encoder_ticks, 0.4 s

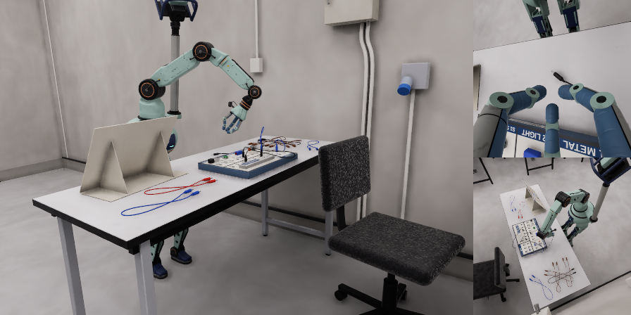R joints -26 47 81 -9 83 -26, 383 167 894, -50 -37 -78, 38 72 -59, 19, tips 0 -17 147, 16 9 146, -15 9 146. Torso joints 277. Base. Camera 1603 -1239 1174, -62 75 -23, 78 63 -3
1753,2586,2973,1940,2994,1757,19,0,-17,147,16,9,146,-15,9,146,277,0,0,2048

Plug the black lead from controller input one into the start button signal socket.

1697,2712,2942,1834,2998,1940,20,0,-17,147,15,9,146,-15,9,147,277,0,0,2048
